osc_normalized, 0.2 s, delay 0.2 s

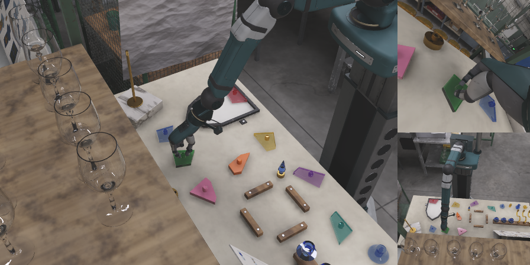R 702 -4 31, 1 3 -100, 100 -8 1, 7, tips 16 30 124, 16 58 125, 7 45 63. Camera 989 911 1151, -24 -64 -73, -93 37 -1

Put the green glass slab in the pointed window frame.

[-0.003, 0.005, -0.003, -0.223, -0.057, 0.289, 1.00, 0.000, 0.000, 0.000, 0.000, 0.000, 0.000, 0.000, -0.006, 0.017]
